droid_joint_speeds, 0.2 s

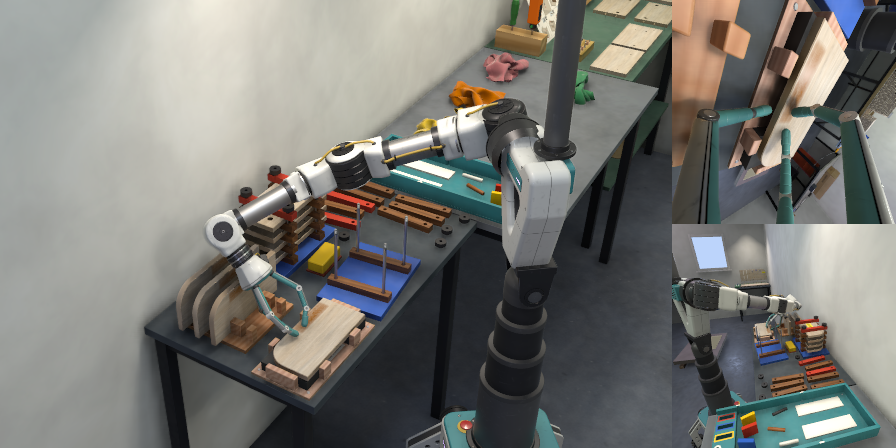R joints 73 14 -88 36 -63 98 64, 548 10 50, -56 40 -72, -51 53 68, 35, tips 0 -28 197, 17 10 196, -19 15 197. Torso joints 359. Base. Camera 608 1574 1437, -8 -82 -57, -100 10 0

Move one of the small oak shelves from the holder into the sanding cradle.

[0.00, 0.00, 0.00, -0.01, 0.00, 0.00, 0.00, 0.64, 0.000, -0.103, 0.028, 0.150, 0.083, 0.043, -0.158, 0.085, 0.043, 0.000, 0.000, 0.000, 0.00]
